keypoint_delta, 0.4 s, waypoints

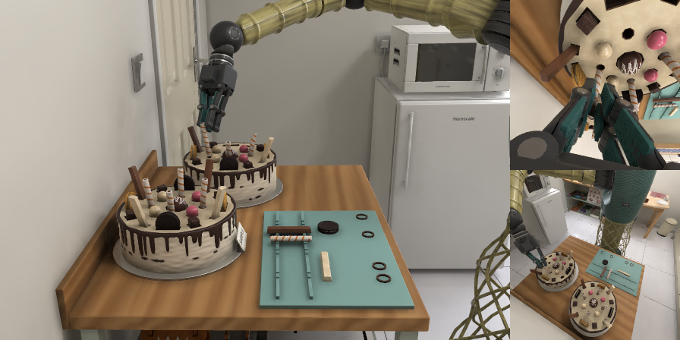R -122 344 1255, -19 82 -54, 86 -12 -49, 10. Base. Camera 512, -1 35 94, 100 2 0

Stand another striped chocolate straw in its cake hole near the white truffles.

R501508499507502501499502505 B500500500
